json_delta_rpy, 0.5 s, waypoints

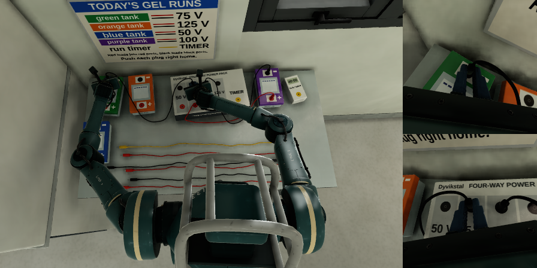R 641 72 118, 68 22 -70, 31 -95 0, 12. L 693 469 97, 70 19 -69, 26 -97 0, 12. Base. Camera 60 59 1193, 30 -1 -95, -3 -100 0

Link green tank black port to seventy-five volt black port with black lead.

{"right": {"position": {"x": -1.1, "y": -0.3, "z": -19.7}, "rotation": {"roll": -0.1, "pitch": 0.2, "yaw": 0.0}, "grip": 0.00}, "left": {"position": {"x": -0.6, "y": -1.0, "z": -22.1}, "rotation": {"roll": -0.2, "pitch": 0.5, "yaw": 0.0}, "grip": 0.00}, "base": {"forward": -0.1, "left": 0.0, "turn_left": 0.0}}
